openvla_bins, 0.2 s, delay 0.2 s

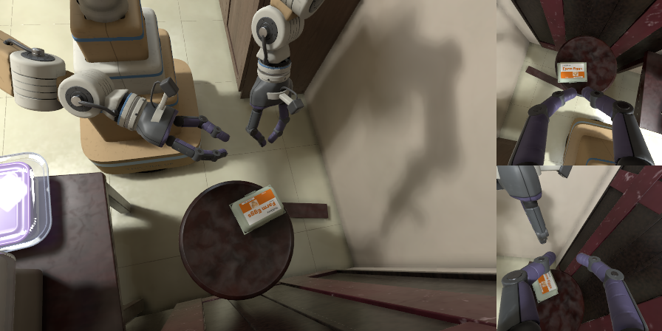R -53 -28 532, 88 38 30, -4 67 -74, 30, tips 0 -43 146, 0 3 146. L 42 -59 628, -3 72 69, -85 35 -40, 7, tips 0 12 146, 0 -11 146. Camera 1387, 16 -33 -93

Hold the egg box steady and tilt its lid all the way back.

128 128 128 128 128 128 46 128 130 128 128 128 128 128 128 128 128 128 128 13 128 128 128 128 128 128
